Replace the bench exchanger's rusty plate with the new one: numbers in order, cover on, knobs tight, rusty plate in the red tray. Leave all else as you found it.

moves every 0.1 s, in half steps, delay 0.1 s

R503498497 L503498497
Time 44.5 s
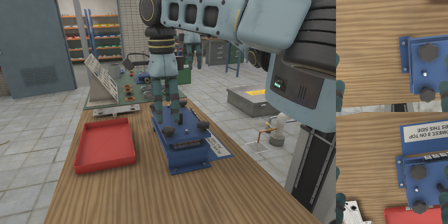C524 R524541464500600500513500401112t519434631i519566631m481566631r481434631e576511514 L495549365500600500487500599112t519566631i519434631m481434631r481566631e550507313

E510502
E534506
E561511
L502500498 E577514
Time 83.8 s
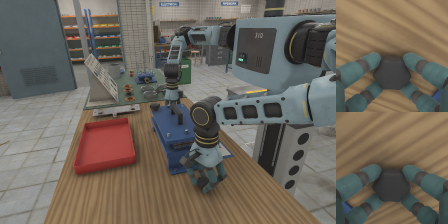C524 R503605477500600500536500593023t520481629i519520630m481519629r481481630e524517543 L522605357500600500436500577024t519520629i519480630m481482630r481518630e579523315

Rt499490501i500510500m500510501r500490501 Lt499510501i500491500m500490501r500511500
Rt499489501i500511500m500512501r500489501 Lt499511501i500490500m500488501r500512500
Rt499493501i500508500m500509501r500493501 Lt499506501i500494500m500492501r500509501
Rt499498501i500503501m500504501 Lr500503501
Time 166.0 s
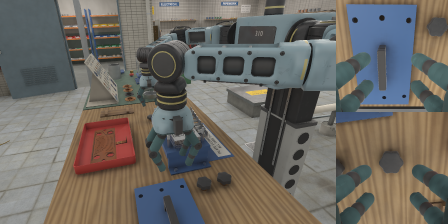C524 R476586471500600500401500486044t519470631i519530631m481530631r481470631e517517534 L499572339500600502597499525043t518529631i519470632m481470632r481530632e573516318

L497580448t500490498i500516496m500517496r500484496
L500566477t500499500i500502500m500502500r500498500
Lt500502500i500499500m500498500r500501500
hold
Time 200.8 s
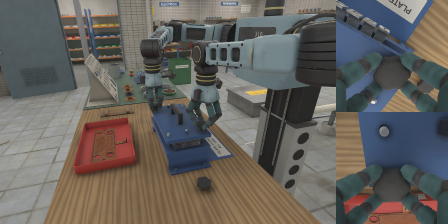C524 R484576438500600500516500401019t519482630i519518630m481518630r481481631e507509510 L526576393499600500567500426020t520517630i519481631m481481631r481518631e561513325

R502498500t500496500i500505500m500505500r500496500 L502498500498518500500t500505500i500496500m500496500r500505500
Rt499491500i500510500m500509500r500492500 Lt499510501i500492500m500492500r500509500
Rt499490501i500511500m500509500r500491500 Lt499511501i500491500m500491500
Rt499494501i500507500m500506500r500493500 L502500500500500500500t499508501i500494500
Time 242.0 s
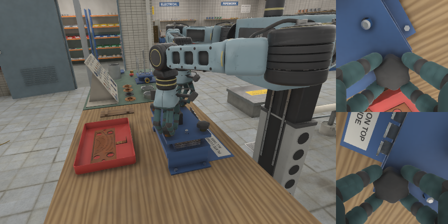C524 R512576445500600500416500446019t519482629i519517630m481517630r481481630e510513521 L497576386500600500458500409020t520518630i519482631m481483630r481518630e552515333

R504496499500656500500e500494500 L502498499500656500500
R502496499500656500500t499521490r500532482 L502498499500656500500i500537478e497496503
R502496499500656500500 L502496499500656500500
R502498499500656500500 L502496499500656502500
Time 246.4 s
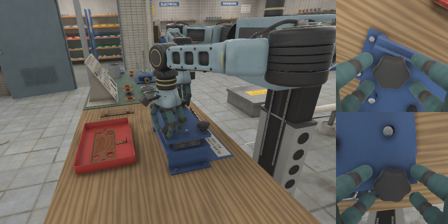C524 R513576445500600500479500598041t519471631i519528631m481529631r481472631e510512521 L497576385500600500430500571041t518529631i519471631m481471631r481529631e553515333

R502498500500340500500 L502500500500340500500
R502498500500340500500 L502498500500340500500
R502500500500340500500 L502498500500340500500e500492502
R502500500500340500500e500498500 L502498500500340500500
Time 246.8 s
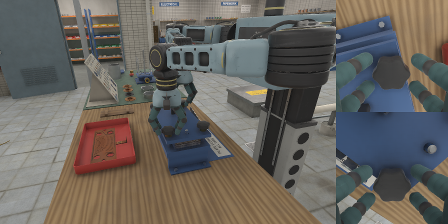C524 R513576445500600501411500545041t519471631i519528631m481529631r481472631e510512521 L497576385500600500400500490041t518529631i519471631m481471631r481529631e553515333

R502498500500340500500 L502498500500340500500
R502498500500340500500 L502498500500340500500
R502500500500340500500 L504498501500340498500
R502500500500340500500 L504500501500340498500
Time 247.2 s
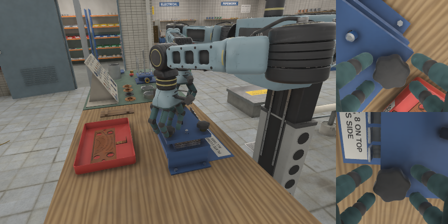C524 R513576445500600500409500459041t519471631i519528631m481529631r481472631e510512521 L497576385499600500445500416041t518529631i519471631m481471631r481529631e553514333

R502500500500340500500e500500500 L502500500500340500500
R502498500500368500500t500511501i500488500m500488500r500512500 L502500500500368500500t500489500i500512500m500511500r500488500
R502498500500418500500 L502498500500418500500
R502498500500466500500t500511500i500492500m500489500 L502498500500466500500t500489500i500511500m500511500r500489500
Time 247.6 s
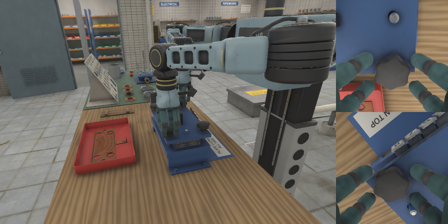C524 R513576445500600500472500404038t519473631i519527631m481527631r481473631e510512521 L497576385500600500528500404038t518527631i519473631m481472631r481527631e552514333

R502500500500496500500t500505498i500490497m500491497r500510497 L502498500500496500500t500496499i500507498m500507498r500493498
R502500500500534500500t500513493i500477489m500478490r500524489 L502498500500532500500t500489495i500518492m500517493r500483493
R502500500500582500500t500521489i500466480m500467481r500534480 L502500500500580500500t500484492i500526487m500525488r500475488
R502498500500622500500t500521489i500466480m500467481r500534480e499498496 L502498500500622500500i500524488m500523489
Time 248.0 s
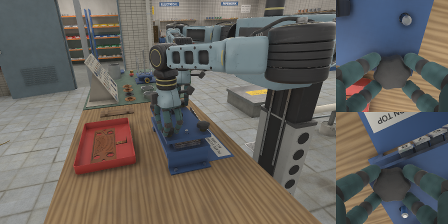C524 R513576445500600500482500402022t519481631i519519631m481519631r481481631e510512521 L497576385500600500538500407023t519520631i519481631m481481631r481519631e552514333

R502496500500646500500t499521490i500466480m500467481r500535480 L502498500500646500500t500485494i500525488m500523489r500475488
R502496500500654500500m500467481 L502496500500654500500t499483493i500529485m500527487r500472485
R502496499500658500500e499496496 L502496500500658500500t499481492i500532482m500530484r500469483
R502496499500660500500 L502496500500660500500t499480491i500533480m500531482r500468481
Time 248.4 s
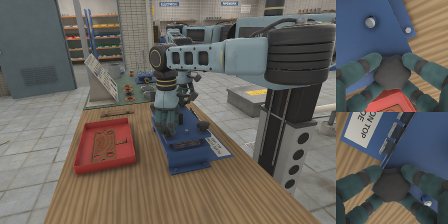C524 R513577445500600500421500438019t519482629i519517630m481517630r481482630e510512521 L497577385500600500467500406020t519518629i519482630m481482630r481518630e552514333

R502496499500660500500 L502496500500660500500e497498503
R502496499500660500500 L502496500502660500500
R502496499500660500500 L502496500502660500500
R502496499498660500500 L502496500502660500500
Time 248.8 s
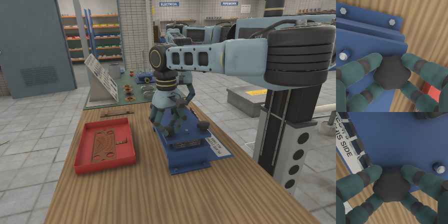C524 R513577445500600501402500522019t519482629i519517630m481517630r481482630e510512521 L497577386501600500406500466020t519518629i519482630m481483629r481518630e552515333

R502496499498660500500e501496502 L502496500500658502500
R502496499500660500500 L502496500500658502500
R502496499500660500500 L502496500500660500500
R502496499500660500500 L500496500500660500500
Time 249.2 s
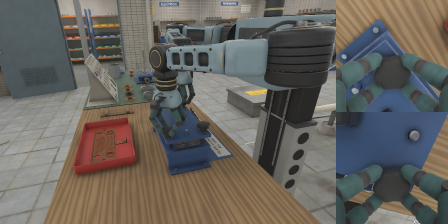C524 R513577445501600500456500590019t519482629i519517630m481517630r481482630e510512521 L497577386500600500414500551019t519517629i519482630m481482629r481518630e552515333

R502496499500660502500 L500496500500660500500e497494503
R502496499500660502500 L500496500502660500500
R502496499500662500500 L500496500502660500500
R502496499500662500500e500494500 L500496500502660500500
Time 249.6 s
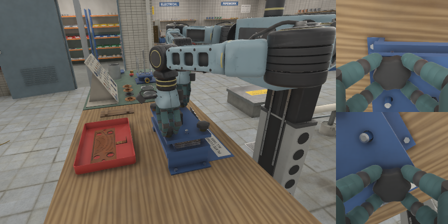C524 R513577445500600500541500591019t519482629i519517630m481518630r481482630e510512521 L497577385500600500485500599019t519517629i519482630m481483629r481518630e552515333

R502496499500662500500 L500496500500660500500
R502496499500662500500 L502496500500662500500
R502496499500662500500 L502496500500662500500
R502496499500650500500 L502496500500650500500e500496500
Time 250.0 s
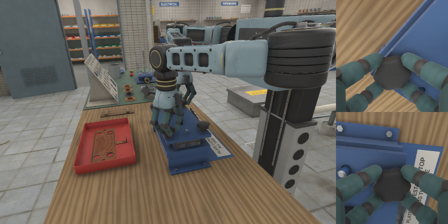C524 R513577445500600500597500525019t519482629i519517630m481518630r481482630e510512521 L497577385500600500567500574019t520517629i519482630m481483629r481518630e552516333

R502496499500630500500 L502496500500630500500t499481492i501533481m501530484r501467481
R502496499500596500500 L502496500500596500500
R502496500500558500500 L502496500500558500500
hold
